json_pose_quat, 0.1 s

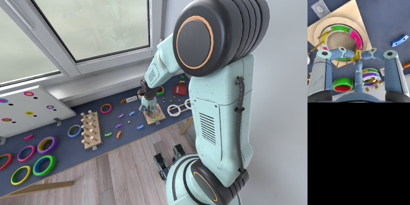R 388 78 28, 6 6 -100, 81 58 9, 18, tips 0 -20 132, 13 8 132, -13 8 132. Base. Camera 44 183 640, 51 -22 -83, -39 -92 0
{"arm": {"position": [0.388, 0.078, 0.028], "rotation": [0.015, 0.455, 0.890, 0.042], "gripper": 0.018, "thumb": [0.000, -0.020, 0.132], "index": [0.013, 0.008, 0.132], "middle": [-0.013, 0.008, 0.132]}, "base": [0.000, 0.000, 0.000]}

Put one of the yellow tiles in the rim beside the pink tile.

{"arm": {"position": [0.387, 0.080, 0.050], "gripper": 0.025, "thumb": [0.000, -0.021, 0.132], "index": [0.017, 0.010, 0.132], "middle": [-0.017, 0.010, 0.132]}}
